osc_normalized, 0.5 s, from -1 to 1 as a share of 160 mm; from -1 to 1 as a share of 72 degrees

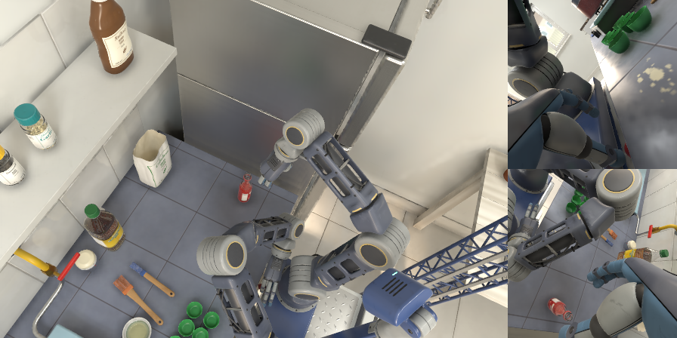R 412 -274 1119, -9 -40 -91, 45 80 -39, 64, tips 12 1 105, 20 77 106, 6 77 105, -9 34 56. L 309 -92 735, -4 32 -95, 13 -94 -32, 80, tips 15 -6 107, 18 -68 106, 4 -129 86, -15 -122 82. Camera 352 223 2022, 12 -47 -88, -90 -43 10

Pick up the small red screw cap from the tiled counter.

[0.000, 0.000, 0.000, 0.000, 0.000, 0.000, -0.57, 0.000, 0.000, 0.000, 0.000, 0.000, 0.000, 0.000, 0.000, 0.000, 0.000, 0.000, 0.000, -0.013, -0.001, -0.070, 0.000, 0.000, 0.000, -0.97, 0.000, 0.000, 0.000, 0.000, 0.000, 0.000, 0.000, 0.000, 0.000, 0.000, 0.000, 0.000]
